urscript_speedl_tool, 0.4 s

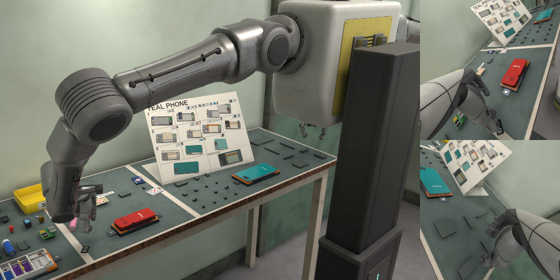R 449 604 1592, 1 100 -1, -90 1 44, 48, tips 13 19 134, 26 83 136, 7 82 136, -11 44 71. L -316 638 951, 11 99 1, 9 0 -100, 21, tips 15 -25 122, 17 -76 123, 6 -47 81, -11 -43 71. Base. Camera 697, 1 37 93, 100 -2 0

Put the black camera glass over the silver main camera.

speedl(in_tool([-0.003, 0.000, 0.000, 0.00, -0.02, -0.01]), a=5) # right
rq_move(137) # right
set_thumb([0.000, 0.000, 0.000]) # right
set_index([0.000, 0.000, 0.000]) # right
set_middle([0.000, 0.000, 0.000]) # right
set_ring([0.000, 0.000, 0.000]) # right
speedl(in_tool([-0.073, 0.046, 0.027, 0.00, 0.02, 0.02]), a=5) # left
rq_move(205) # left
set_thumb([0.000, 0.000, 0.000]) # left
set_index([0.000, 0.000, 0.000]) # left
set_middle([0.000, 0.000, 0.000]) # left
set_ring([0.000, 0.000, 0.000]) # left
set_base([0.000, 0.000, 0.000])
